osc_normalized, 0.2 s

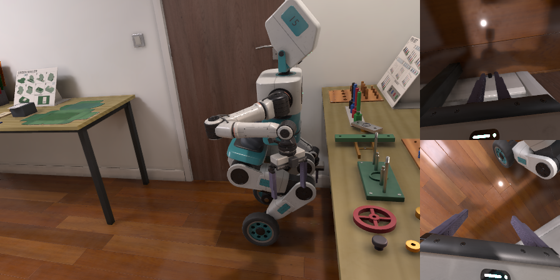R 100 -500 572, 0 0 -100, 77 64 0, 128. L 210 378 85, 0 23 -97, -100 0 0, 26. Base. Camera 174 -1565 1264, -31 87 -39, 95 28 -13

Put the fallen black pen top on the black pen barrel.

[0.000, 0.000, 0.000, 0.000, 0.000, 0.000, -1.00, 0.000, 0.000, 0.000, 0.000, 0.000, 0.000, 1.00, -0.023, 0.000, 0.000]
